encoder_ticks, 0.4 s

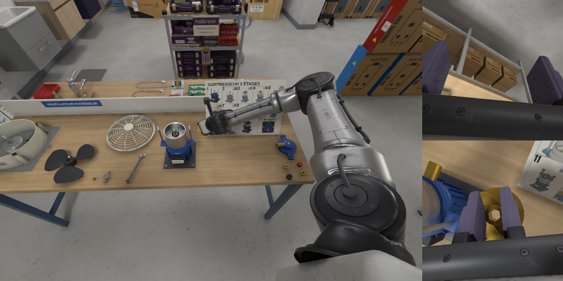R joints 56 80 -88 102 20 -45 -90, 495 -565 178, 63 -35 -70, -48 -88 0, 20. L joints 125 30 -109 76 -60 95 9, 580 193 589, 1 -2 -100, -56 -83 1, 94. Torso joints 463. Base. Head -62 52. Camera 195 -66 805, 29 -54 -79, -88 -47 0
2684,2954,1042,3203,2281,1538,1029,20,3473,2389,803,2915,1362,3133,2151,94,463,0,0,2048,1340,2642

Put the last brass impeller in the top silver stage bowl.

2772,2967,1119,3285,2415,1300,1002,0,3473,2388,803,2913,1362,3133,2150,94,463,0,0,2048,1340,2642
